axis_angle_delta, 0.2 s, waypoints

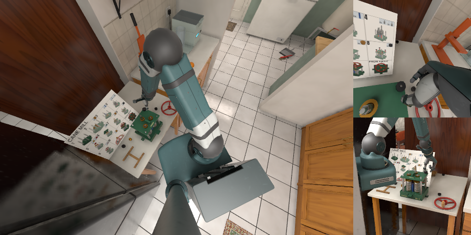R 494 200 198, -24 18 -95, 97 1 -24, 24, tips 15 19 125, 15 74 126, 6 43 74. Base. Camera -1 151 929, 41 -15 -90, -35 -94 0

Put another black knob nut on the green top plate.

position: 0.9 -2.6 -1.7; rotation: 0.11 0.45 -0.89 36.5; gripper: 2.4; thumb: 0.0 0.0 0.0; index: 0.0 0.0 0.0; middle: 0.0 0.0 0.0
base: -0.1 0.0 0.0
